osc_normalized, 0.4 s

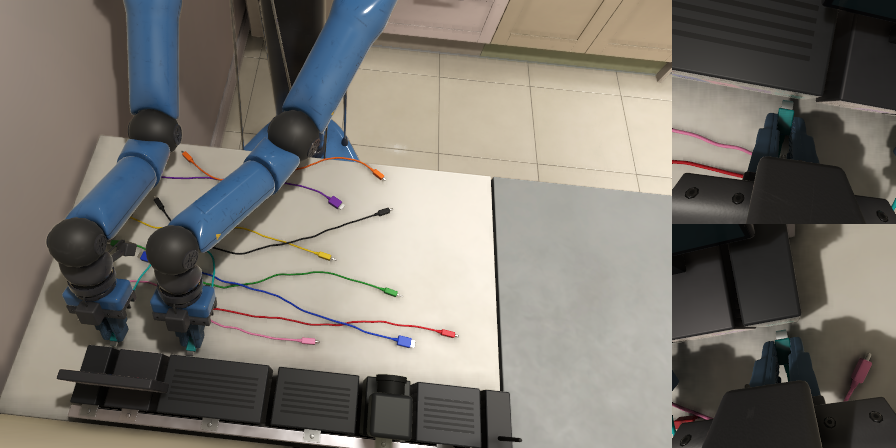R 735 -204 41, 42 1 -91, 1 -100 -1, 15. L 730 -62 40, 43 0 -90, 1 -100 0, 15. Base. Camera 848 189 888, -41 -1 -91, -11 99 3

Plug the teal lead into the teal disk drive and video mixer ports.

[0.064, 0.001, 0.005, -0.013, 0.000, 0.000, 1.00, 0.064, -0.002, 0.004, 0.000, 0.000, 0.000, 1.00, -0.002, 0.000, 0.000]
